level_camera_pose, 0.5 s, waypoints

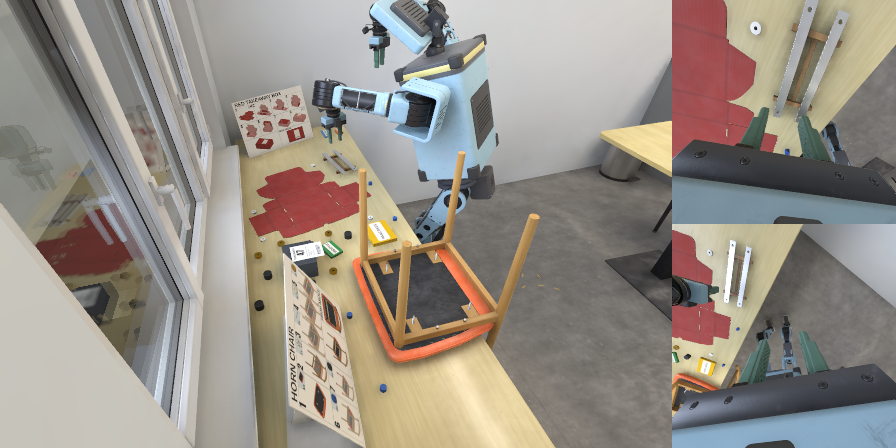R 173 475 1784, 0 100 0, 53 0 85, 42. L -52 774 1638, 1 100 -1, 87 0 49, 42. Base. Camera 945, -4 62 78, 100 6 0
R543619696500600500553500585042 L487693660501600499587500549042 B500500500

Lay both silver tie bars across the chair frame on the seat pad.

L486720664500600500590500543042
